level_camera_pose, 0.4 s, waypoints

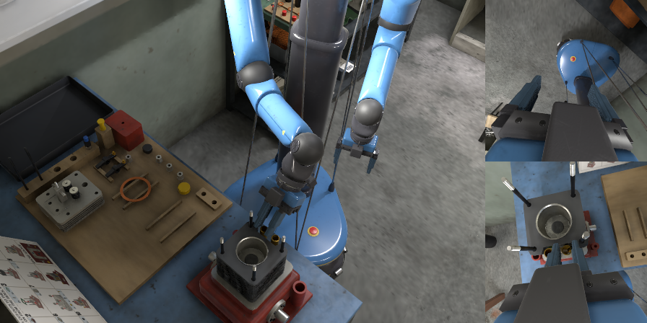R 75 1037 635, -40 82 -42, -73 0 68, 24. L 365 1195 963, 0 100 0, -94 0 35, 94. Base. Camera 2040, 2 78 63, 100 -2 0
R519759409460582458427500568024 L591799491500600500406500535094 B500500500

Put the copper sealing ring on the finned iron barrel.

R518754415460582458427500568024
